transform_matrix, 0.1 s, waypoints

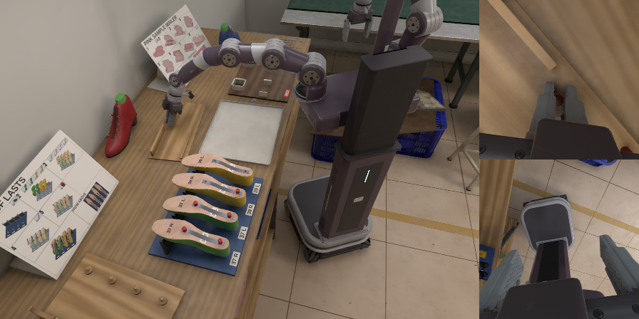R 322 -135 1110, 0 0 -100, 0 -100 0, 94. L 263 771 877, -9 36 -93, 97 25 0, 13. Base. Camera -981 711 1946, 65 -13 -75, -25 -97 -4
right matrix: 1.000 0.000 -0.001 0.322 0.000 -1.000 -0.001 -0.135 -0.001 0.001 -1.000 1.110; gripper: 0.094
left matrix: -0.235 0.967 -0.093 0.263 0.898 0.253 0.361 0.771 0.373 0.001 -0.928 0.877; gripper: 0.013
base: 0.000 0.000 0.000

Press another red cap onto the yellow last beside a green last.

right matrix: 1.000 0.000 -0.001 0.322 0.000 -1.000 0.000 -0.135 -0.001 0.000 -1.000 1.110
left matrix: -0.232 0.968 -0.098 0.255 0.898 0.252 0.361 0.769 0.375 -0.004 -0.927 0.912; gripper: 0.000
